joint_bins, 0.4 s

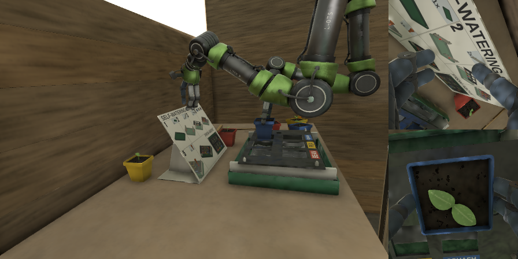R joints -21 -14 126 39 -96 103, 362 -43 161, 17 4 -99, 26 -97 0, 80, tips 0 -48 146, 12 48 147, -12 49 147. L joints 12 3 124 30 -74 148, 560 245 273, 33 -9 -94, 85 -41 34, 41, tips 0 29 145, 12 -28 147, -12 -28 147. Torso joints 736. Base. Camera 18 884 356, 61 -76 -22, -79 -61 -9

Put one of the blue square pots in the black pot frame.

128 124 104 128 149 111 131 128 128 128 128 128 128 128 128 128 128 128 128 128 128 128 82 128 128 128 128 128 128 128 128 128 128 128 128 128
